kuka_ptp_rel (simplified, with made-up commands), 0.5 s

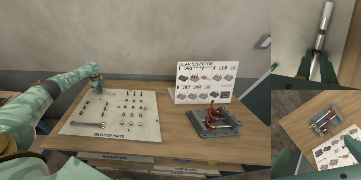R joints 142 31 -119 44 -128 156 122, 516 -368 481, 0 0 -100, 0 100 0, 110. L joints 71 51 -67 52 106 -99 -52, 544 500 25, 0 0 -100, 99 16 0, 18. Torso joints 361. Base. Camera 137 30 525, 70 27 -66, 36 -93 0

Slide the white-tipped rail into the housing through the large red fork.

R: PTP_REL {A1 0.06, A2 0.12, A3 0.04, A4 0.17, A5 -0.01, A6 -0.02, A7 0.08}
L: PTP_REL {A1 1.59, A2 1.26, A3 0.22, A4 2.31, A5 1.51, A6 -3.10, A7 2.41}
L: GRIP(0.0)
